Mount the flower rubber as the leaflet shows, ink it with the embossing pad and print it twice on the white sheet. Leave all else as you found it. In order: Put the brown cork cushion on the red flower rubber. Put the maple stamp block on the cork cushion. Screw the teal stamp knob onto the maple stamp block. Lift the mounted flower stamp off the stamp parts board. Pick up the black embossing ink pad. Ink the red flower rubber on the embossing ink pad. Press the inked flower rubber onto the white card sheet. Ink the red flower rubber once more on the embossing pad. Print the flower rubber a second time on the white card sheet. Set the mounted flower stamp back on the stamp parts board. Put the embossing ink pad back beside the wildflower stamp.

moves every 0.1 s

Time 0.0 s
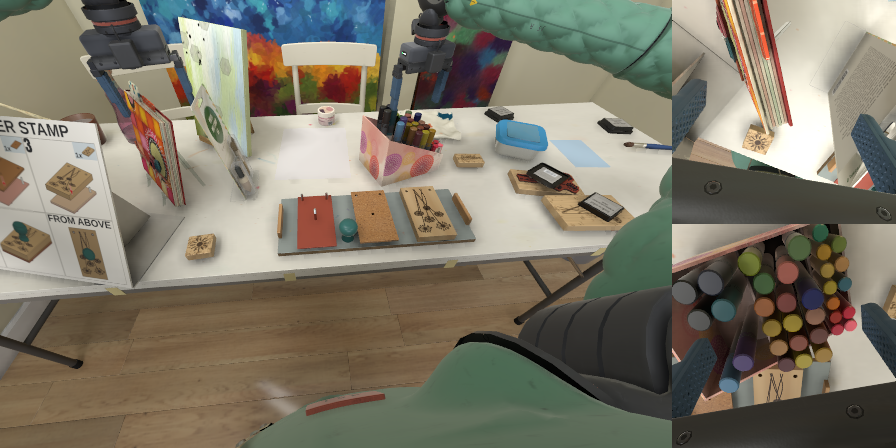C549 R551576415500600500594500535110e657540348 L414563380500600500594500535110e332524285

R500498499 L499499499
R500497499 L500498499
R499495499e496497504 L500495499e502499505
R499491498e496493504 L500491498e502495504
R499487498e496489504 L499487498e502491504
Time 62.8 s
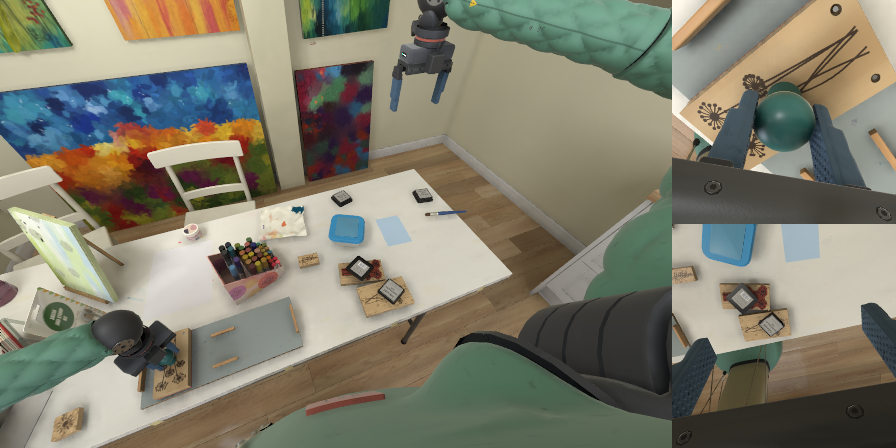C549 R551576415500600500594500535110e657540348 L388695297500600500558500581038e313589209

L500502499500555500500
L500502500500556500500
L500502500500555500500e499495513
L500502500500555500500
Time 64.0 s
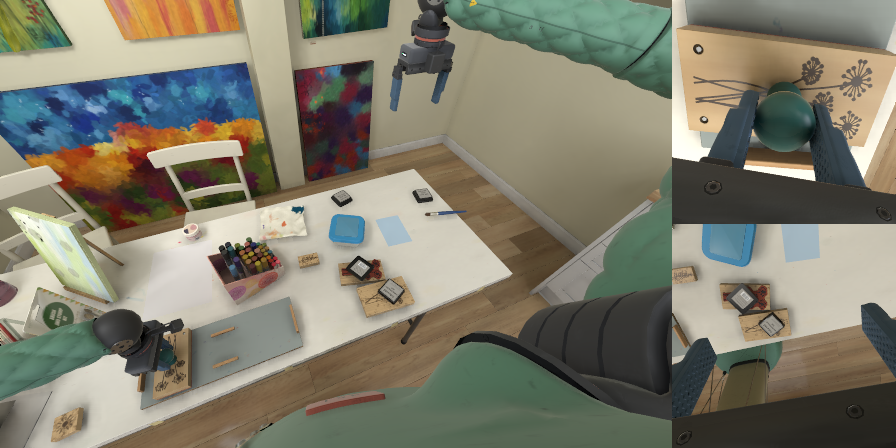C549 R551576415500600500594500535110e657540348 L388695297500600500515500401038e312581216

L501501499500555500500
L501501499501556500500e499494511
L501501499501554500500
L501501498500554500500
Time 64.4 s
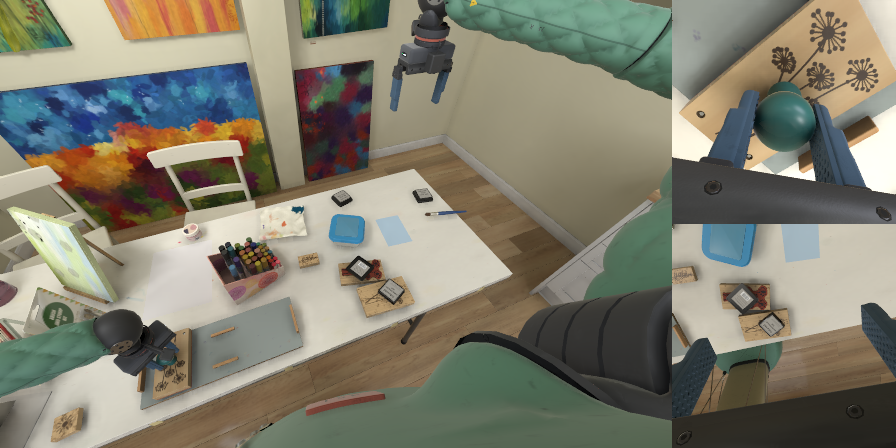C549 R552576415500600500594500535110e657540348 L388695297500600500441500419038e311577219

L501501498500555500500e500493515
L501501498500556500500
L501501498500556500500
L501501498500556500500
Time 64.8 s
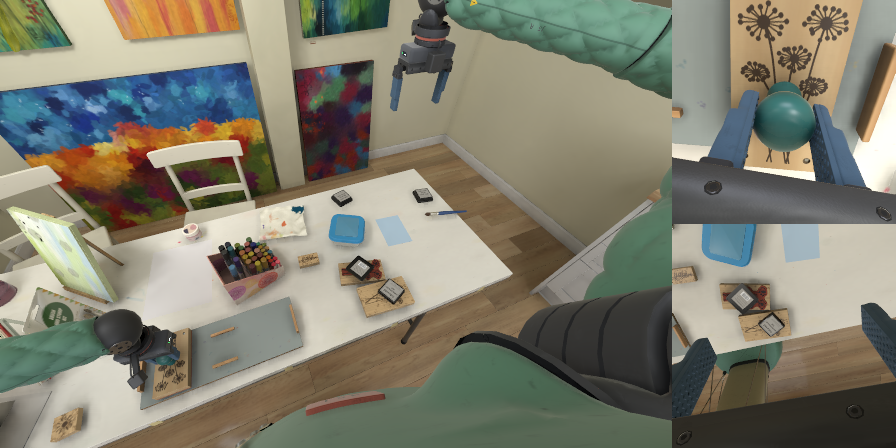C549 R552576415500600500594500535110e657539348 L388695297500600500401500486038e311574223

L500501498500550500500e500492514
L500501498500531500500
L500501498500511500500
hold
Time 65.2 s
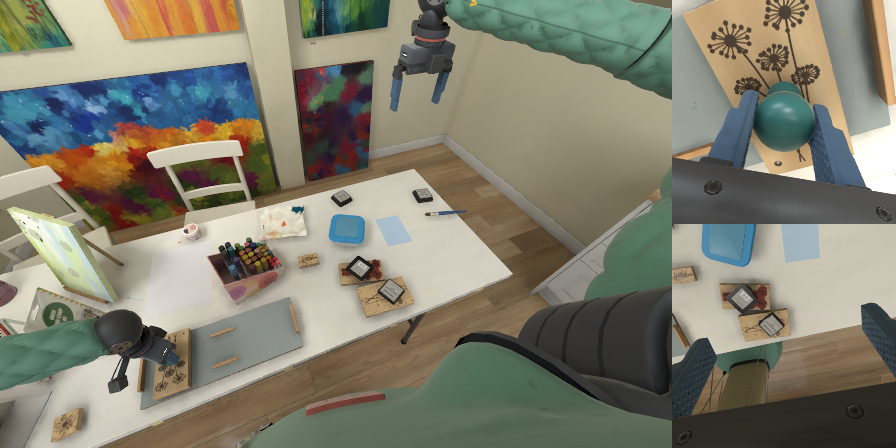C549 R552576415500600500594500535110e657540347 L388695297500600500403500523038e310572225

hold
L500501498500500500514
hold
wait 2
L500499499500498500500
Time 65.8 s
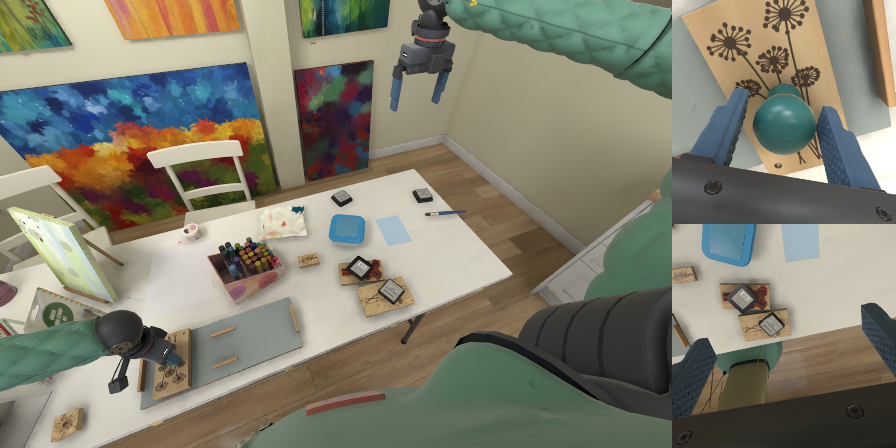C549 R552576415500600500594500535110e657539348 L388696297500600500403500523052e311572225

L500498500500491500500
L500497500500481500500
L500498500500466500500
L500499499500453500500e501508498
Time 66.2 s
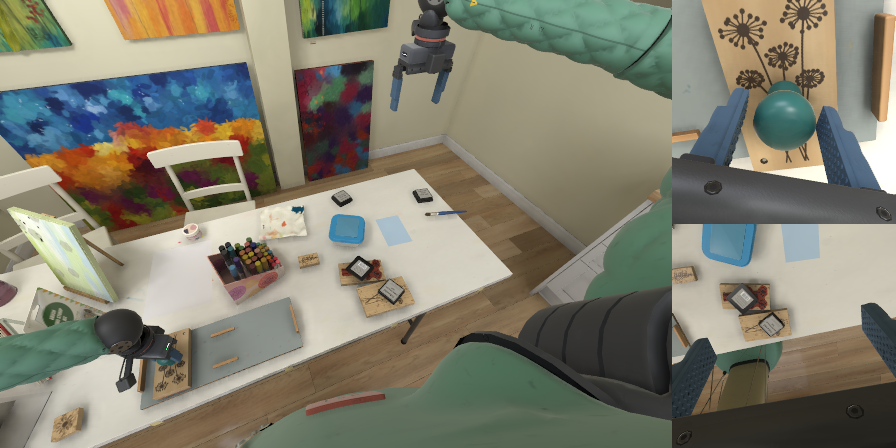C549 R552576415500600500594500535110e657540347 L388695298500600500400500495052e311573224

L500499498500447500500
L500499499501445500500
L500499499500445500500
L500499499500445500500e501507499
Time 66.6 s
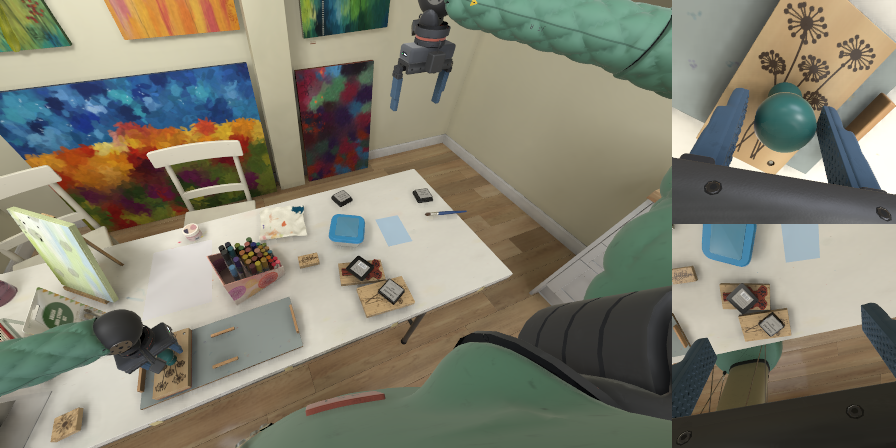C549 R552576415500600500594500535110e657539348 L388695298500600500433500426052e311577220

L500499499500445500500
L500499499500445500500
L500500498500446500500
L500500499500445500500
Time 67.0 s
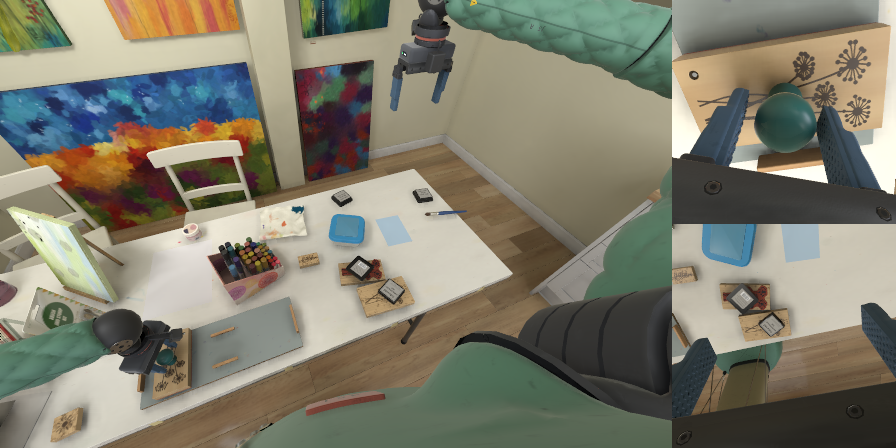C549 R552576415500600500594500535110e657539348 L388695297500600500506500400052e311580217

L500499499500446500500e502507500
L500499499500445500500
L500499499500446500500
L500500499500446500500
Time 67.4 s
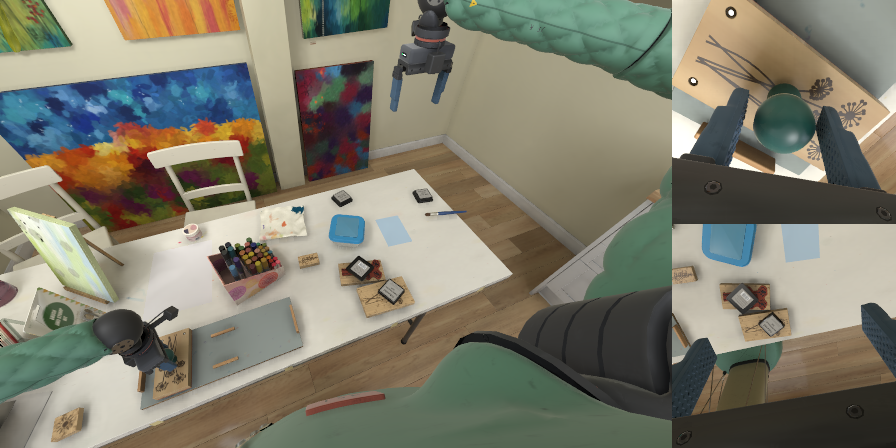C549 R552576415500600500594500535110e657540348 L388696297500600500575500434052e312583214

L500499499500446500500e501507499
L500499499500446500500
L500499499500446500500
L500499499500445500500
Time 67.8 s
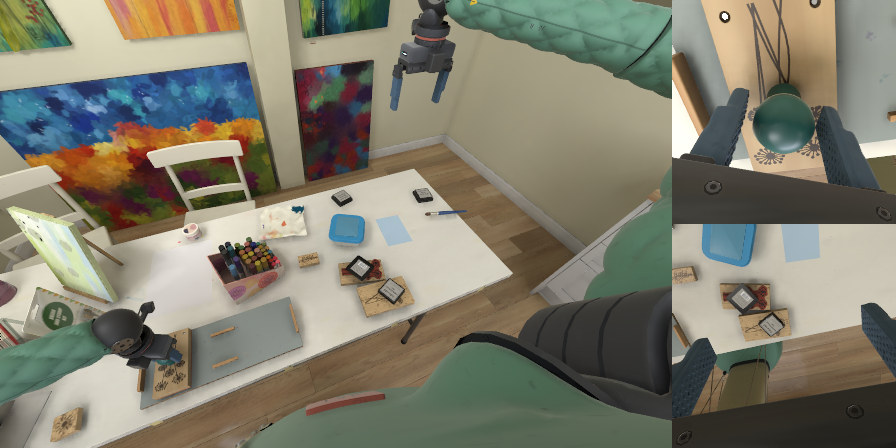C549 R552576415500600500594500535110e657539348 L388695298500600500600500507052e313585212

L500499499501445500500e502506499
L500499499501446500500
L500499499500445500500
L501500499500445500500
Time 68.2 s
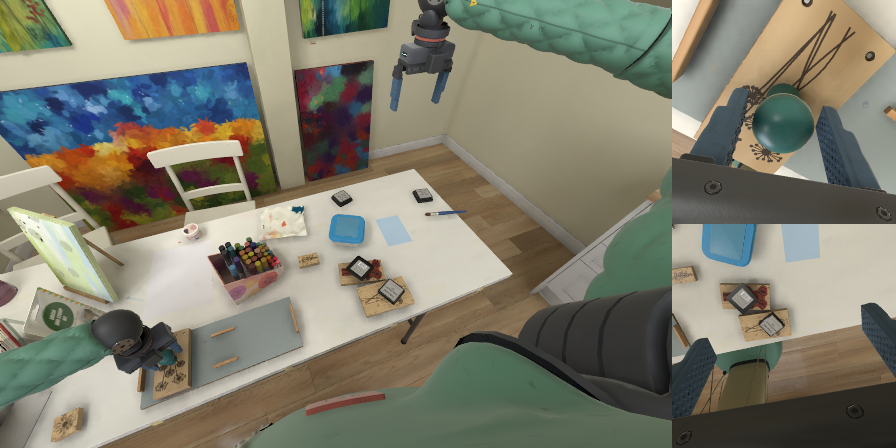C549 R552576415500600500594500535110e657540348 L388695298500600500565500576052e313588210

L501499499500445500500e502507500
L500499499500450500500
L500499499500470500500
hold
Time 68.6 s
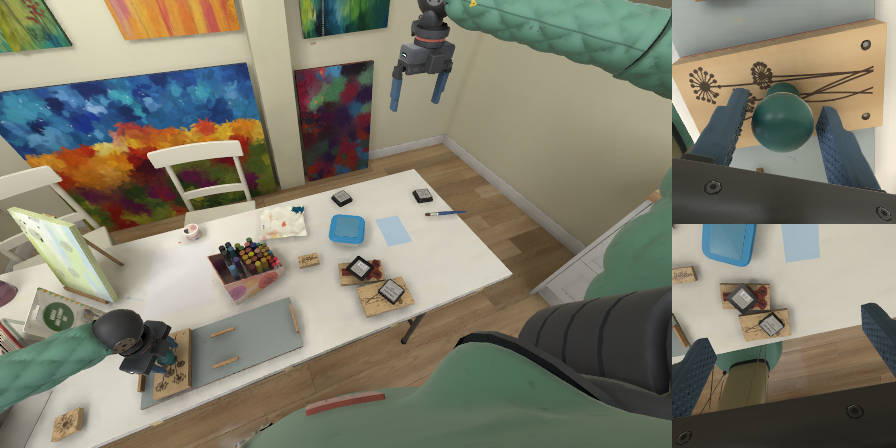C549 R552576415500600500594500535110e657540348 L388696297500600500505500600052e314590208

hold
L500499499500500500474
hold
hold
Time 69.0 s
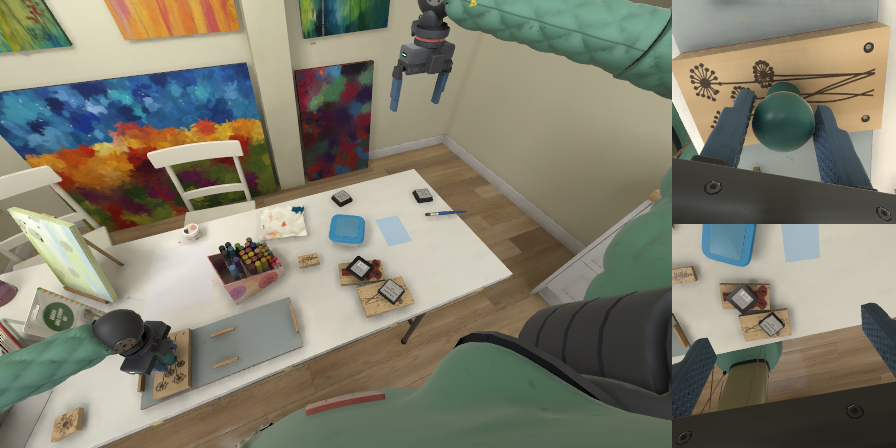C549 R552576415500600500594500535110e657540348 L388696297500600500504500600039e314591208

hold
L500499500501502500500
L500500500501509500500
L500501499500519500500
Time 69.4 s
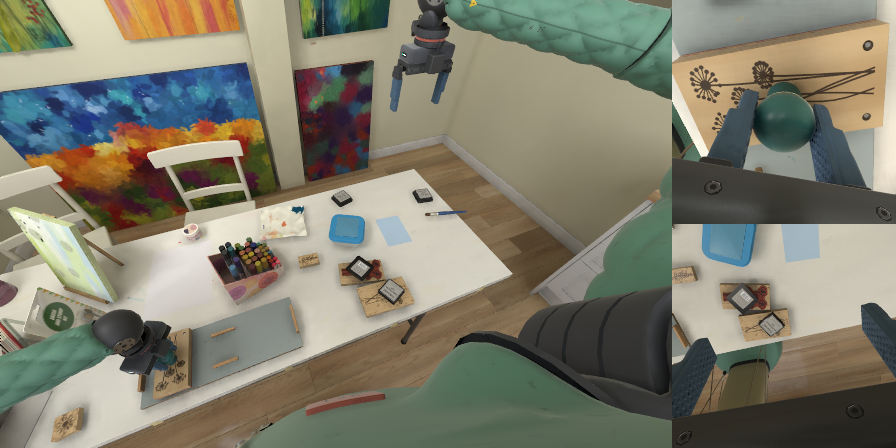C549 R552576415500600500594500535110e657540348 L388696298500600500509500600039e314590208

L500501499500535500500
L500501500500548500500e498496510
L500501500500554500500
L500501500500555500500
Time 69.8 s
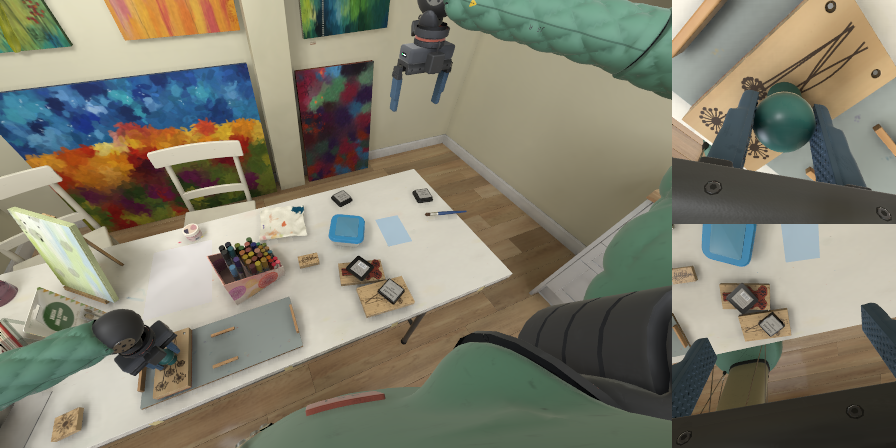C549 R551576415500600500594500535110e657540348 L388696298500600500564500577039e313588210

L500501500500556500500e498495510
L500501500500556500500
L500501500500555500500
L500501500500556500500
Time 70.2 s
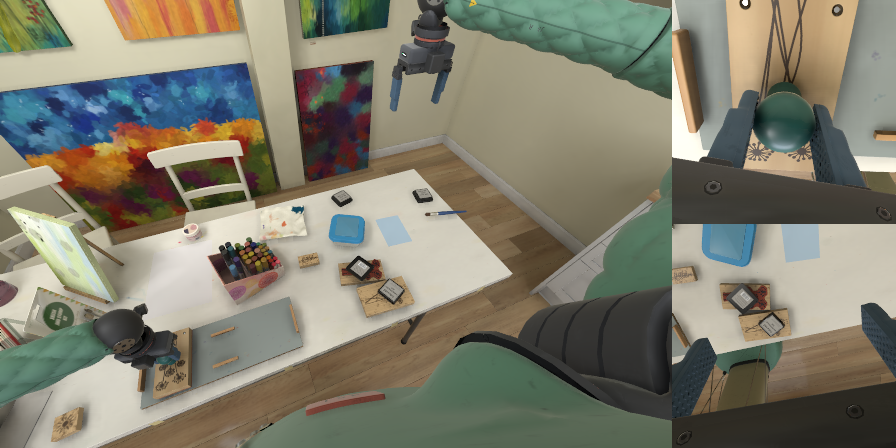C549 R551576415500600500594500535110e657540348 L388696298500600500600500508039e313586213

L500501500500555500500e498494511
L500501499500555500500
L500501500500556500500
L501501499500555500500
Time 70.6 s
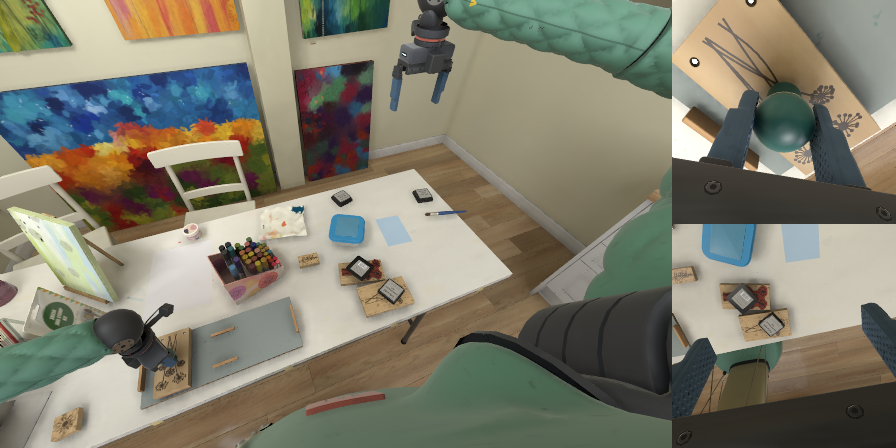C549 R551576415500600500594500535110e657540348 L388696298500600500576500435039e312583215

L501501499500554500500e499494513
L501501499500555500500
L501501499500555500500
L501501499500556500500
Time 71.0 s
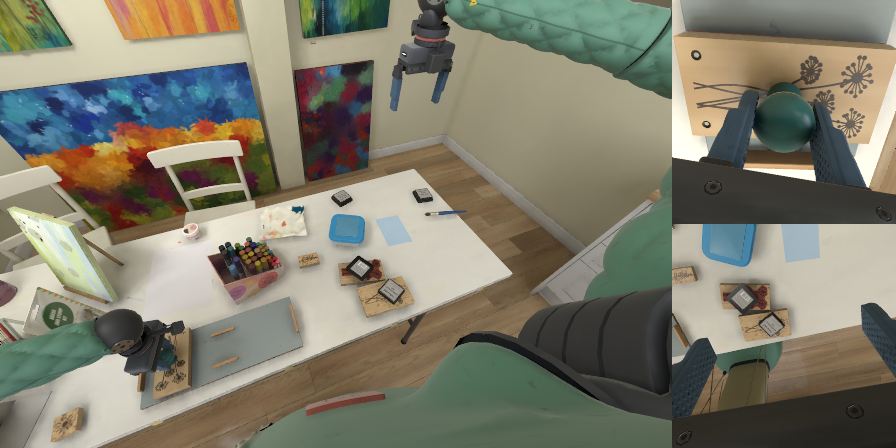C549 R551576415500600500594500535110e657539348 L388695298499600500508500400039e312580218

L501501499500556500500e499493513
L501501499500555500500
L501501499500556500500
L501501498500555500500e499492513
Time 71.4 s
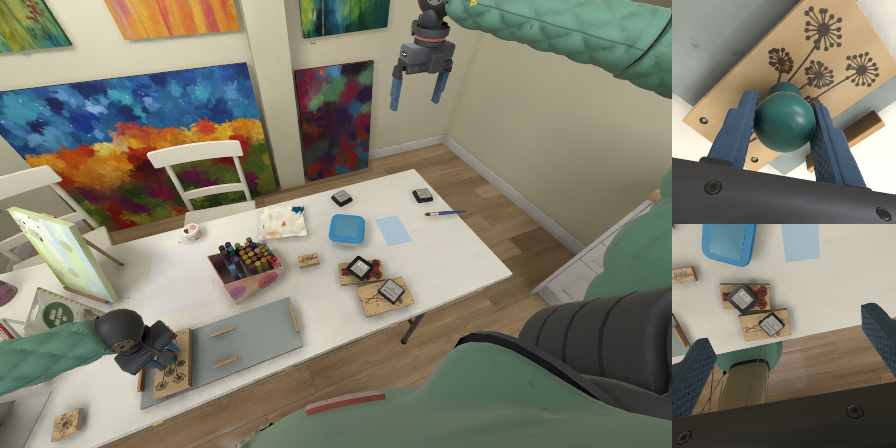C549 R552576415500600500594500535110e657540348 L388696298500600500434500425039e311577221

L500501498500555500500
L500501498500555500500
L500501498500555500500
L500501498500549500500e501492517
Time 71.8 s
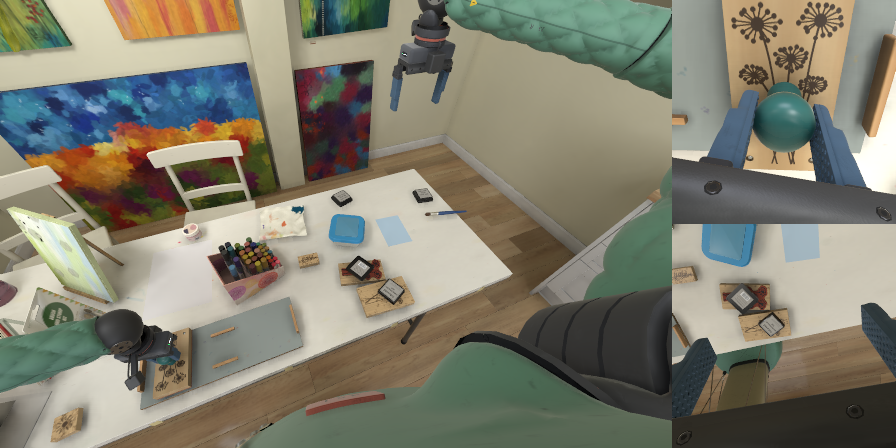C549 R552576415500600500594500535110e657539348 L388696298500600500400500494039e311573224

L500501498500531500500
hold
hold
L500501498500501500513
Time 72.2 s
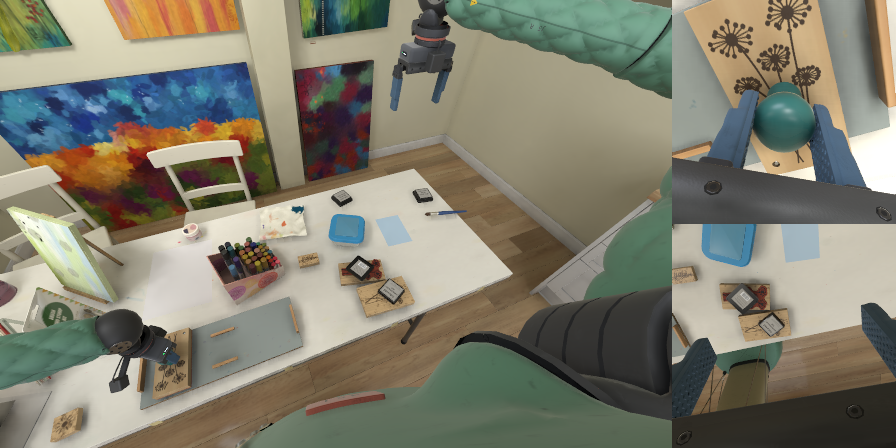C549 R552576415500600500594500535110e657539347 L388695298500600500402500521039e310571226

hold
hold
hold
hold
L500499499500486500500
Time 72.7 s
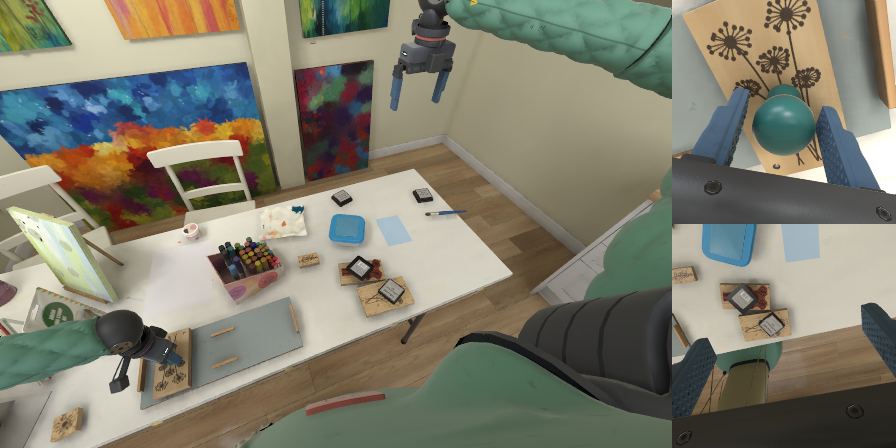C549 R552576415500600500594500535110e657539348 L388696297500600500402500522052e311571226

L500499499500464500500
L500499499500449500500
L500499499500445500500
L500499499500445500500e501509496
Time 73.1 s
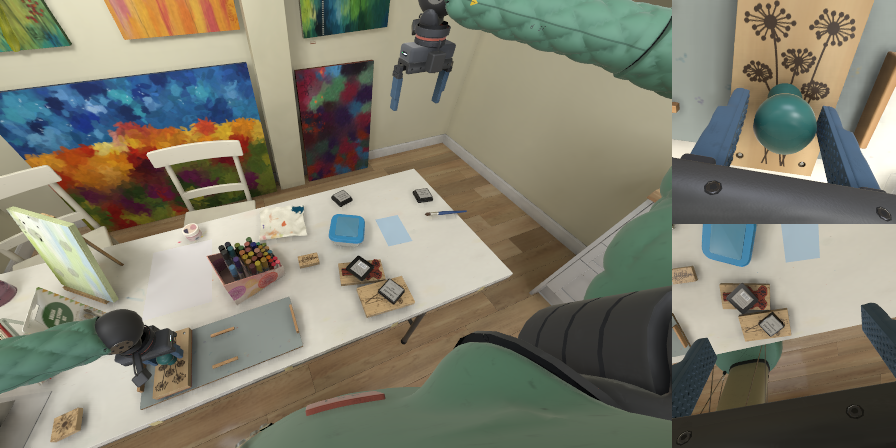C549 R552576415500600500594500535110e657539347 L388696298500600500408500460052e311575222

L500499499500444500500
L500499499500445500500
L500499499500444500500e502509498
L500499499500445501500
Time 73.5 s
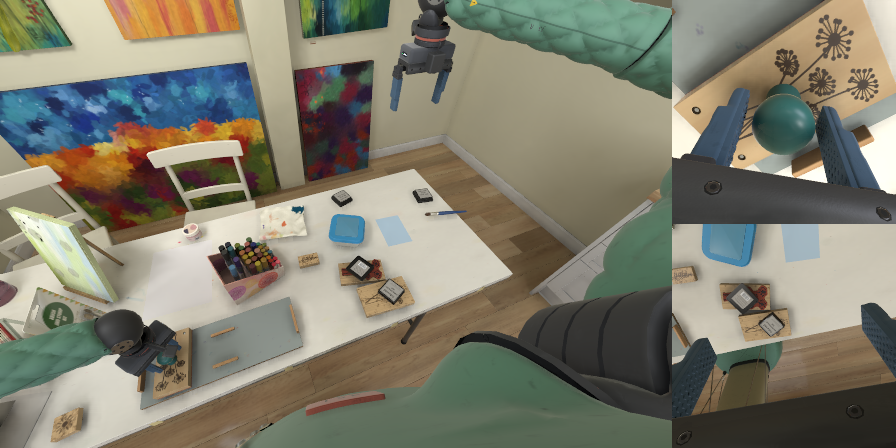C549 R552576415500600500594500535110e657539348 L388696297500600500466500406052e311578219

L500499500501445501500
L500500499501446500500
L500499499500446500500e501507498
L500499498500444500500
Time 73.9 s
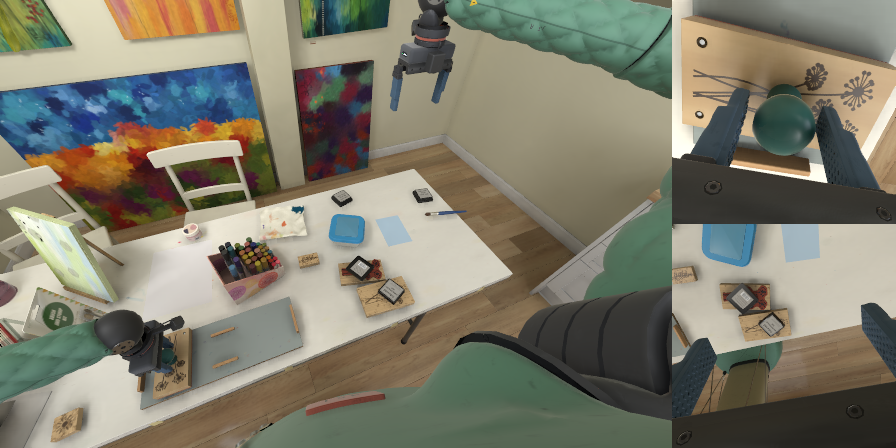C549 R552576415500600500594500535110e657539348 L388696297500600500543500410052e312582216

L500499499500445500500
L500500499500445500500e501507499
L500499499501445500500
L500499499501444500500
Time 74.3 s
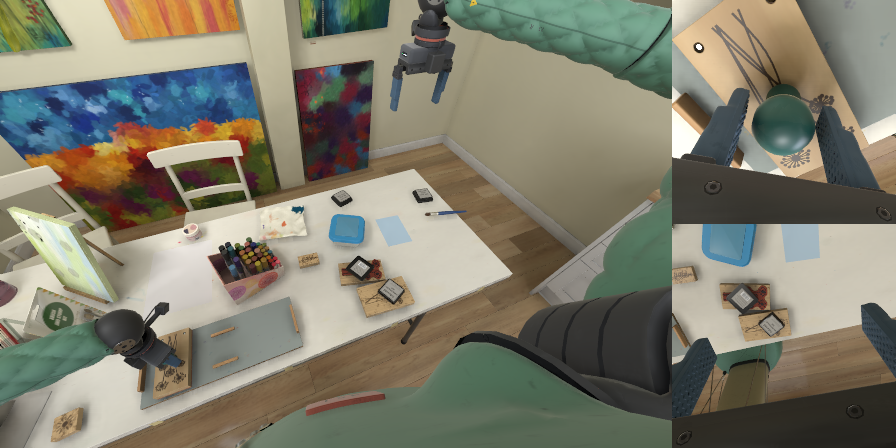C549 R552576415500600500594500535110e657539348 L388696298500600500595500468052e312584214

L500499499500445500500
L500499499500446500500e501507498
L500499499500445500500
L500499499501444500500
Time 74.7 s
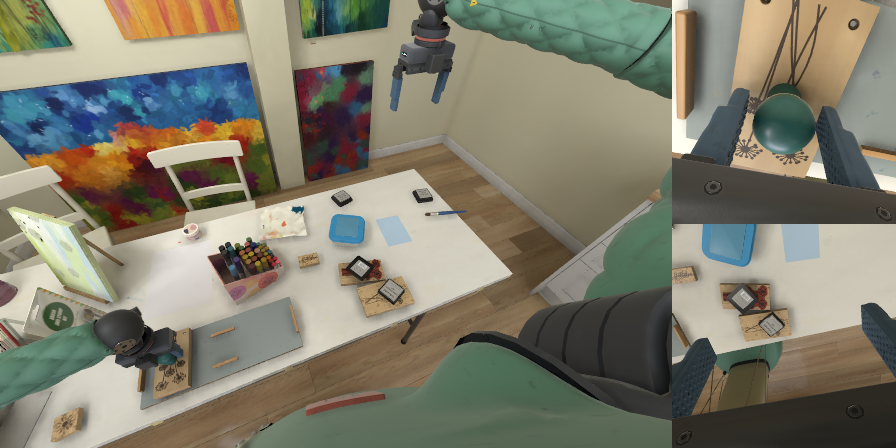C549 R552576415500600500594500535110e657540348 L388696297500600500589501546052e313587211

L500499499501445500500e502507499
L500499499501446499500
L500499499500446499500
L500499499500445500500
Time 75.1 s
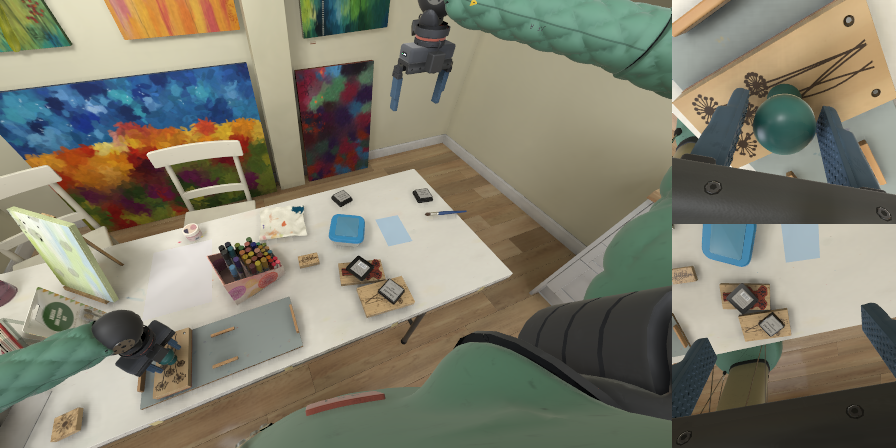C549 R552576415500600500594500535110e657539348 L388696297500600500530500596052e314590209

L500499499500444500500e502507500
L500503500500453500500
L500509500500467500500
L501510500500482500500
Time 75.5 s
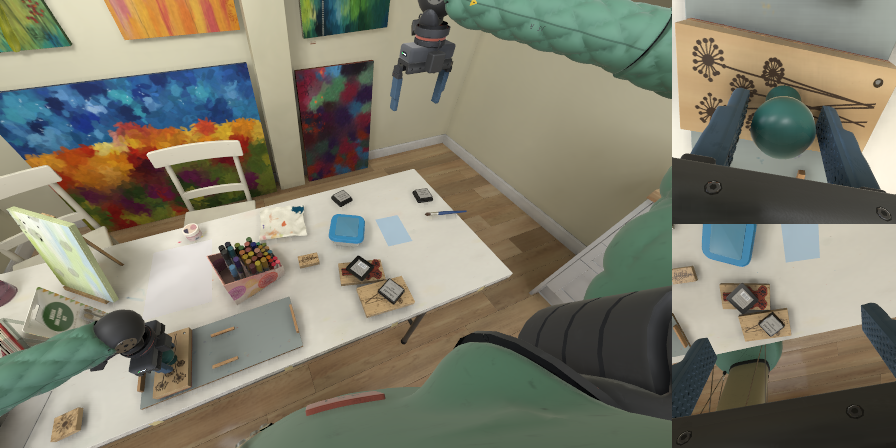C549 R551576415500600500594500535110e657539348 L388698298500600500465500593052e315593208

hold
hold
L500499499501500500460
L500499499501500500460
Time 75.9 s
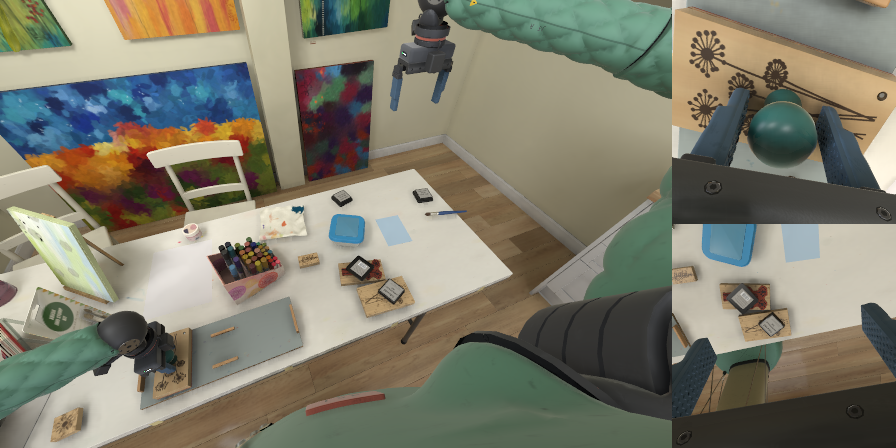C549 R552576415500600500594500535110e657539348 L388699298500600500459500591052e315594208

L500499499500500500460
hold
hold
hold
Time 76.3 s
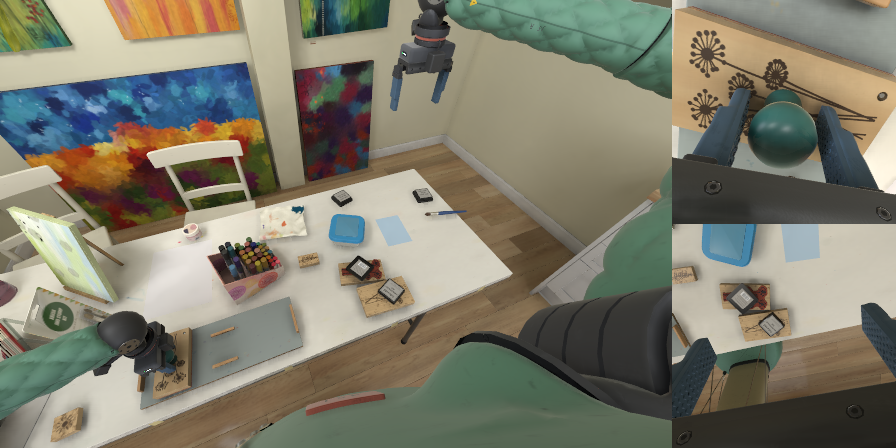C549 R551576415500600500594500535110e657539348 L388699298500600500459500591040e315594208

L500499499500500500460
hold
hold
L500501499500505500500
L500506499500513500500
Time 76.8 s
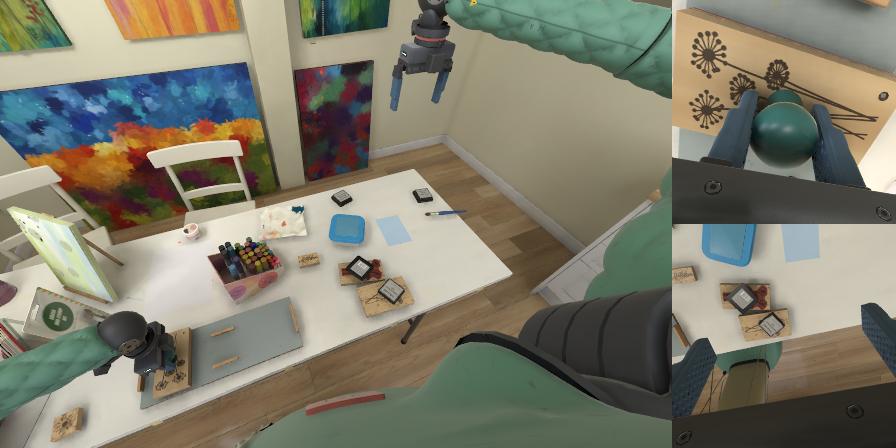C549 R551576415500600500594500535110e657539348 L388699298500600500461500592038e315594208

L500507499500526500500
L500507499500538500500e499499510
L500507499500546500500e499498511
L500507499500549500500e499498511
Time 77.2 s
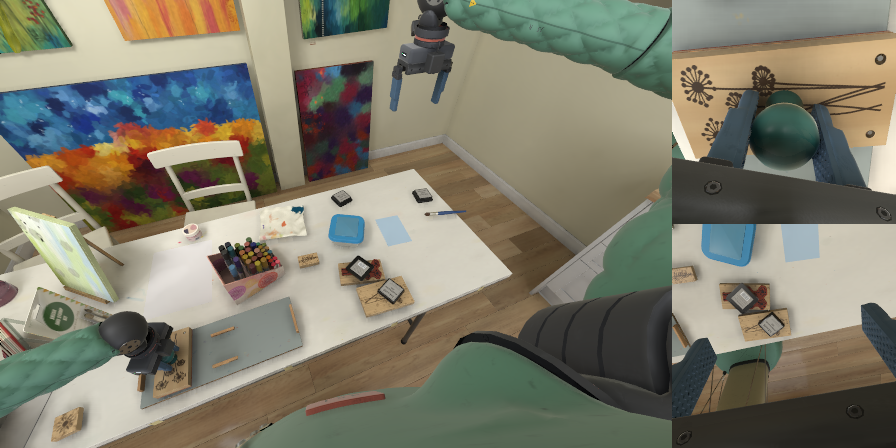C549 R551576416500600500594500535110e657540348 L388700298500600500506500600039e314592210

L499506499500550500500e499498510
L499505499500550500500e499498510
L499505499500550500500e499498509
L500505500500549500500e499498511
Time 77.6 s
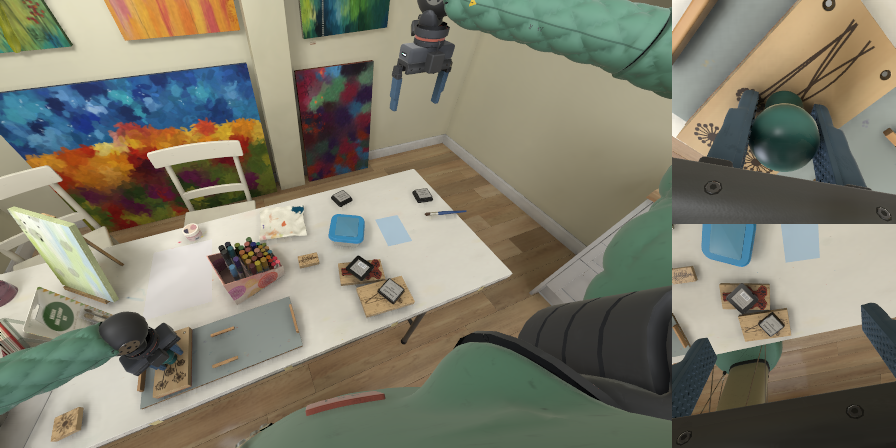C549 R551576416500600500594500535110e657540348 L388700298500600500569500572039e313590212

L500505500500549500500e499498510
L500505500500550500500e499498510
L500505499500539500500e500499510
hold
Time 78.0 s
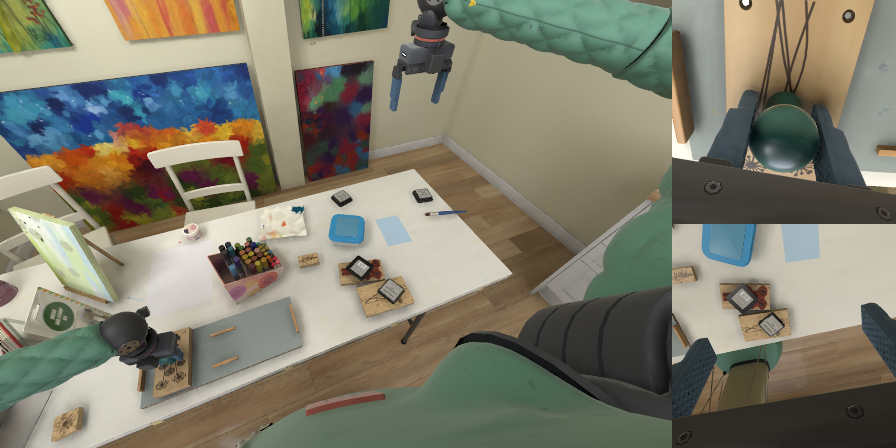C549 R551576416500600500594500535110e657540348 L388700298500600500598500518039e313587215

L500505499500506500500
hold
hold
L500505499500515500500
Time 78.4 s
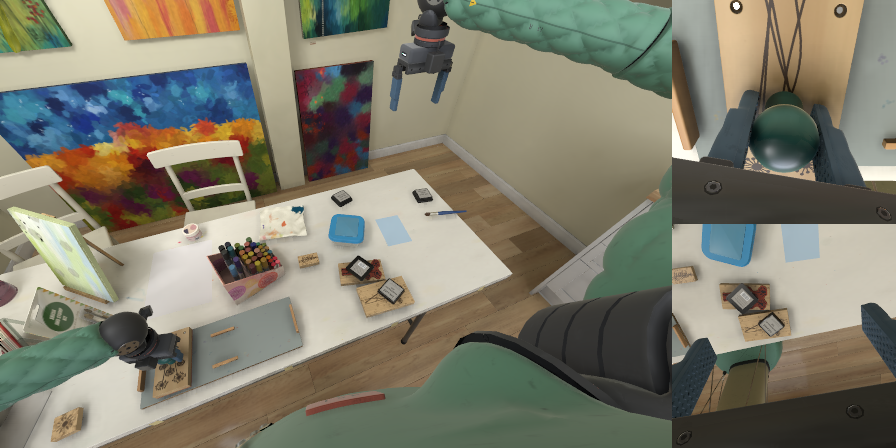C549 R551576415500600500594500535110e657540348 L388700298500600500599500514038e313587214

L500505499500534500500
L500505499500548500500e499496512
L501505499500553500500
L501505499500540500500
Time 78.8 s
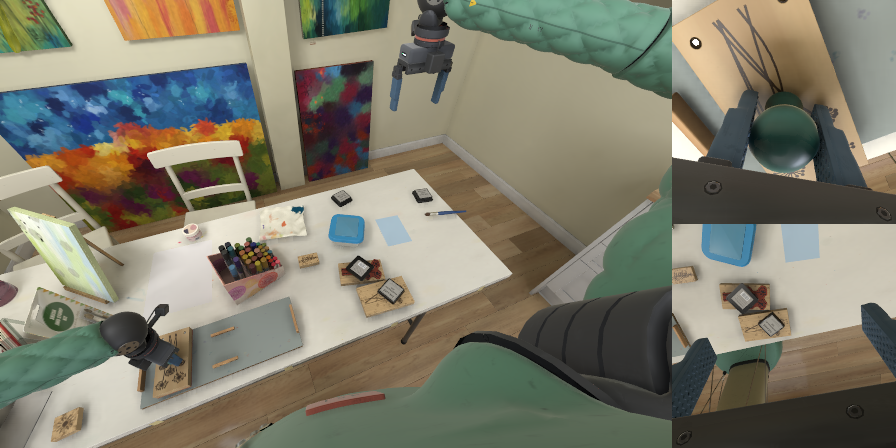C549 R551576416500600500594500535110e657540348 L388700298500600500591500458039e312585217

L500505499500520500500
L500505498
hold
hold
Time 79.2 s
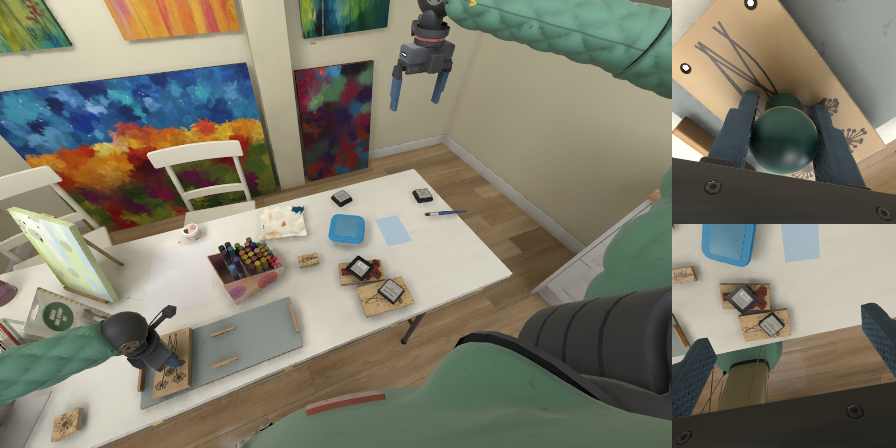C549 R551576415500600500594500535110e657540348 L388700298500600500583500444038e312585217

L500505498500515500500
L500505498500534500500
L500505498500548500500e500496514
L500505498500553500500e499494514
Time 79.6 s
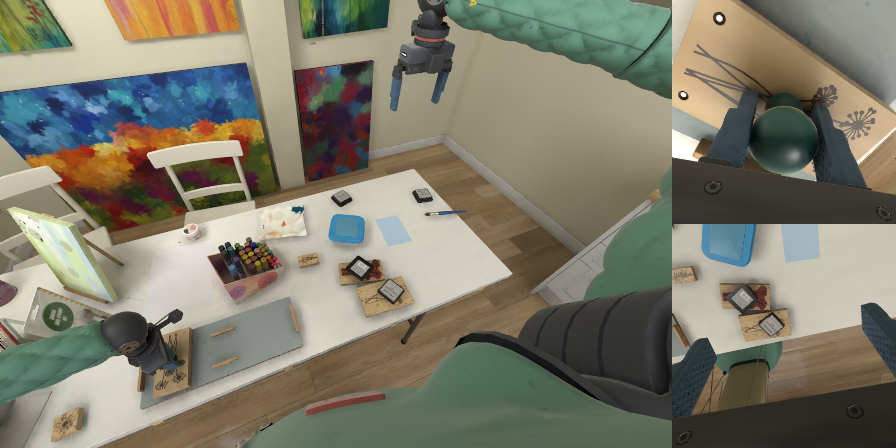C549 R551576415500600500594500535110e657540348 L388700298500600500556500417040e312583219

L500505498500540500500e500497512
L500505498500521500500
hold
hold
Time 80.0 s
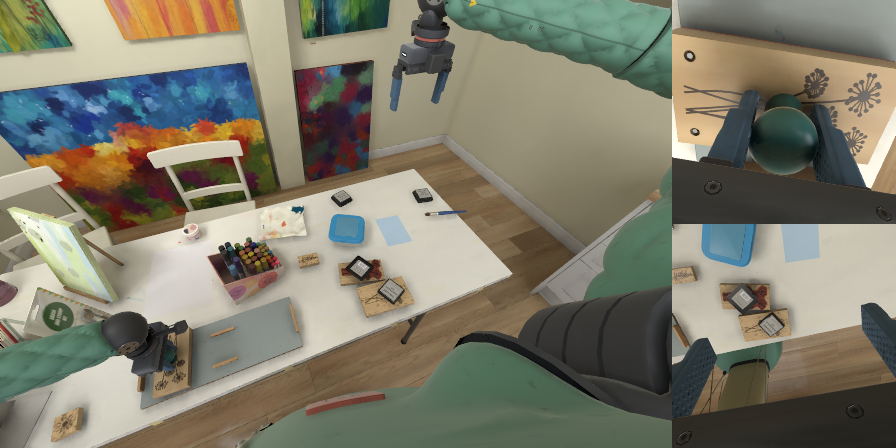C549 R551576415500600500594500535110e657540348 L388700298500600500525500403038e312581220

R497507494500503500500
R493518490500506500500
R490532485500510500500
R487541481500513500497
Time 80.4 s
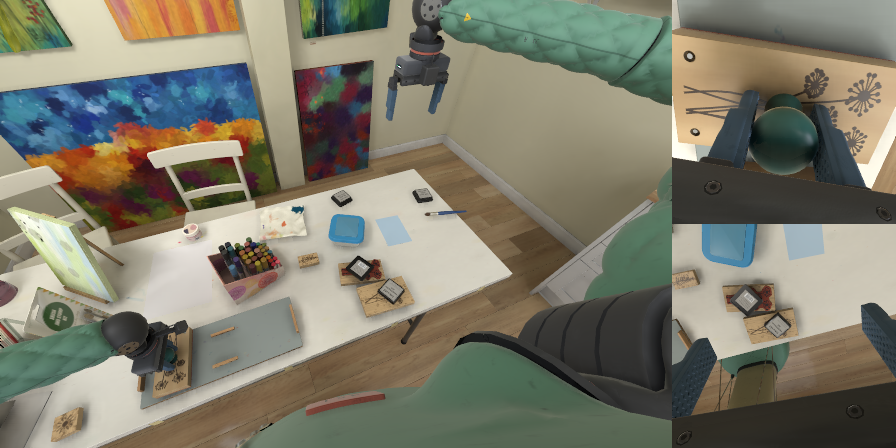C549 R549584412500600500596500528110e657542348 L388700298500600500525500403038e312581220

R485547478500515500500
R484547478500515500496
R484547478500515500500e495511507
R485547478501515500500e493509508
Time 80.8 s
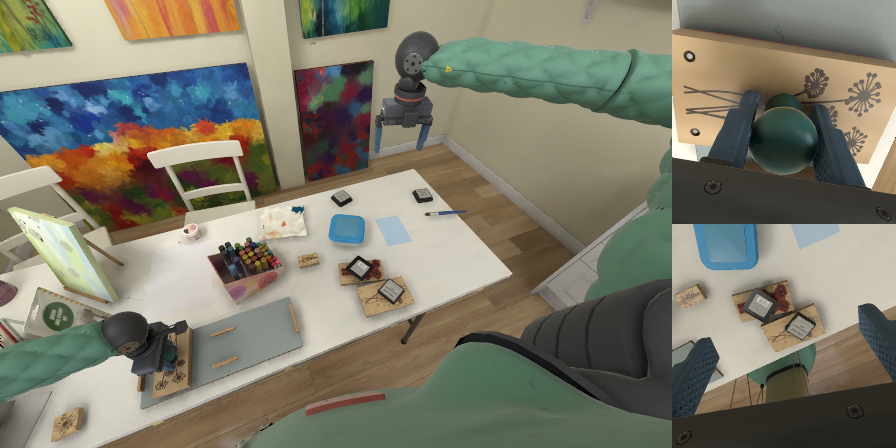C549 R543604404500600500600500506106e657547349 L388700298500600500524500403038e312581220

R485549477500515500500e491511510
R485549477500515501500e491514510
R485548477500515501497e489515511
R485548477500515500500e488516512
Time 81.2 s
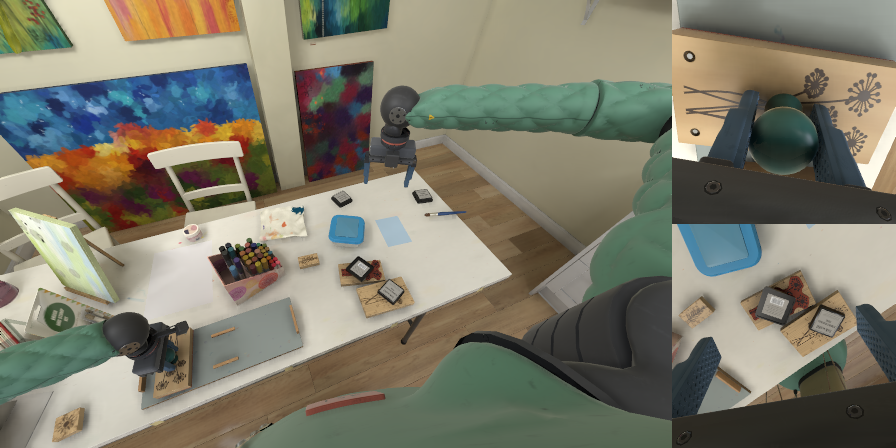C549 R537626395500600500599500484103e654553352 L388701298500600500524500403038e312582221

R485549477500515500500e486515514
R485547478500515500500
R485548478500515500500
R485548478500515500497
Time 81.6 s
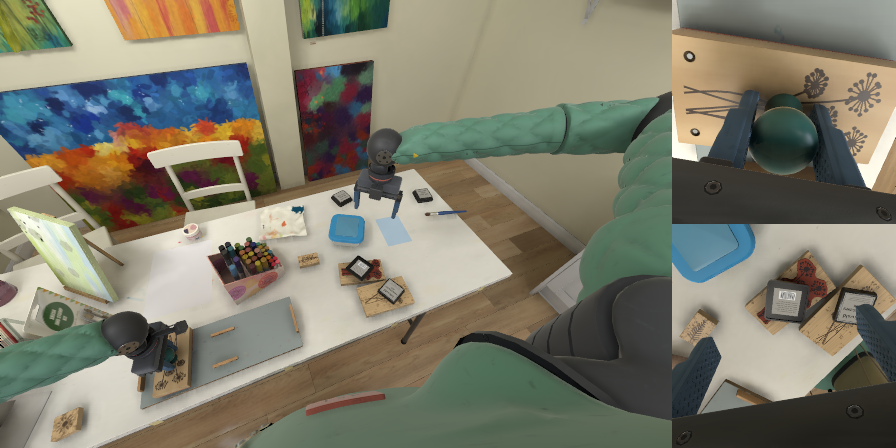C549 R531646386500600499593499463103e649559357 L388700298500600500524500403038e312581220

R486547478501515501500
R485548478501515501500e479522515
R485548478500515500500
R485547479500514500500
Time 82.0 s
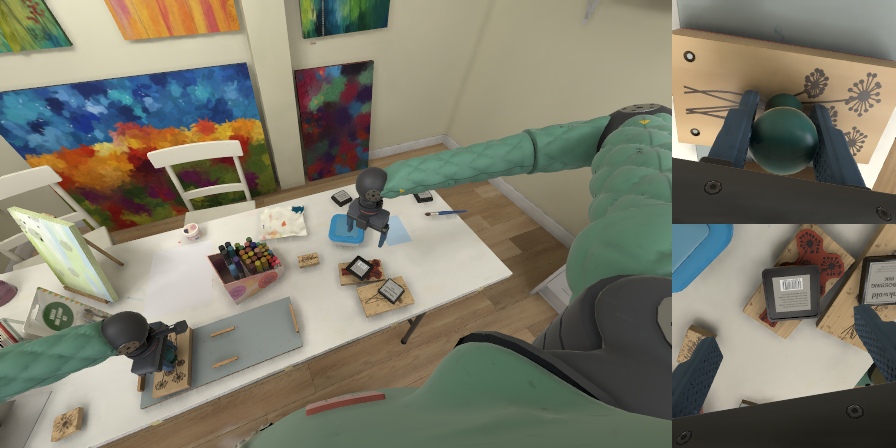C549 R525667377500600500582500443100e642568362 L388700298500600500524500403038e312581220

R488546481500512500500
R491543484500510501497
R495535490500506500497e485519507
R498525496501502500497e487512506
